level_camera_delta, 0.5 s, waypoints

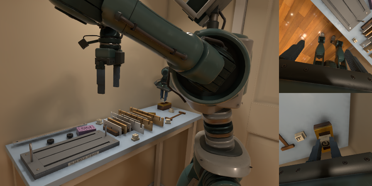R 192 327 1344, -1 98 20, -73 -14 67, 23. L -94 114 602, 0 100 1, 25 0 97, 110. Base. Camera 414, 1 21 98, 100 -4 0

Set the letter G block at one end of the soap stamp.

R497510502499502499477 B500500500
